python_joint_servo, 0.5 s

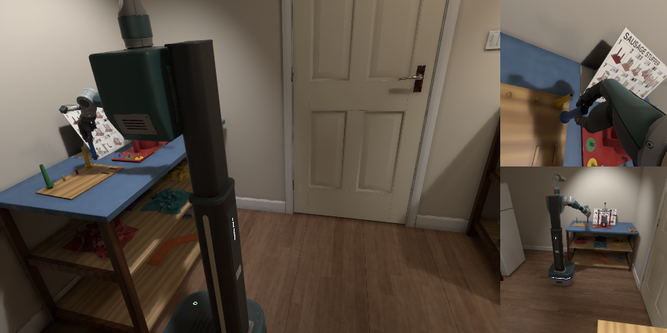R joints 47 39 -35 72 29 -73 40, 681 -342 916, -3 1 -100, 91 -42 -3, 12, tips 15 31 124, 25 58 126, 6 58 126, -10 42 56, -22 42 51. Torso joints 743. Base. Camera -455 698 1349, 29 -86 -43, -96 -29 -7
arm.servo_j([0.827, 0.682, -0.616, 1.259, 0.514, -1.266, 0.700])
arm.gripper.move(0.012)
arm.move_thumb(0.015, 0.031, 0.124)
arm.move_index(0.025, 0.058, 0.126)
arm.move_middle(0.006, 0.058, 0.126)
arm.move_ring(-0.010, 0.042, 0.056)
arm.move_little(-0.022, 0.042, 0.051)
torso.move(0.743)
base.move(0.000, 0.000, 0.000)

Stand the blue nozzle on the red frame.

arm.servo_j([0.822, 0.720, -0.547, 1.152, 0.330, -1.395, 1.030])
arm.gripper.move(0.000)
arm.move_thumb(0.016, 0.045, 0.120)
arm.move_index(0.023, 0.050, 0.123)
arm.move_middle(0.006, 0.052, 0.123)
arm.move_ring(-0.011, 0.042, 0.056)
arm.move_little(-0.021, 0.041, 0.051)
